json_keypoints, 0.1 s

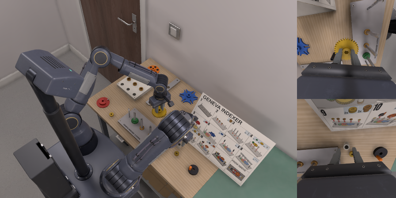R 454 -203 65, 0 0 -100, 1 -100 0, 38. L 484 -10 141, 0 0 -100, -98 21 0, 26. Base. Camera -132 -559 1292, 43 44 -79, 72 -69 0
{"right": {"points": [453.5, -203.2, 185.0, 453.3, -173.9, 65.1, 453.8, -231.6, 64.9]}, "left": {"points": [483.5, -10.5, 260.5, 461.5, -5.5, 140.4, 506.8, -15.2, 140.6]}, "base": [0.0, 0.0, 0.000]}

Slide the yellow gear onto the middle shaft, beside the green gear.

{"right": {"points": [453.4, -203.0, 185.1, 453.2, -173.9, 65.2, 453.7, -231.6, 65.1]}, "left": {"points": [449.8, 0.4, 286.9, 439.0, 2.2, 167.0, 458.7, -1.3, 166.9]}, "base": [0.0, -0.1, 0.000]}
